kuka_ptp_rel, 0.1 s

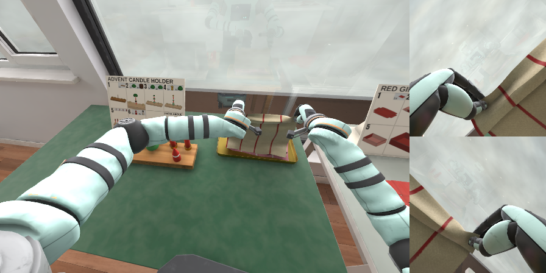R joints 48 34 -24 92 23 -61 57, 691 -189 192, 55 4 -83, 83 6 56, 0, tips 13 37 102, 14 48 105, 3 47 104. L joints 79 30 -71 84 29 -86 113, 676 33 191, 55 4 -83, -83 -6 -56, 0, tips 12 -36 103, 16 -48 105, 4 -46 104. Torso joints 224. Base. Head 15 38. Camera 155 22 588, 66 21 -72, 26 -97 -4

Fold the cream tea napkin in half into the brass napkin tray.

R: PTP_REL {A1 -0.10, A2 -0.12, A3 -0.03, A4 -0.19, A5 -0.47, A6 0.49, A7 0.04}
L: PTP_REL {A1 -0.03, A2 -0.16, A3 -0.15, A4 -0.29, A5 -0.41, A6 0.20, A7 0.09}
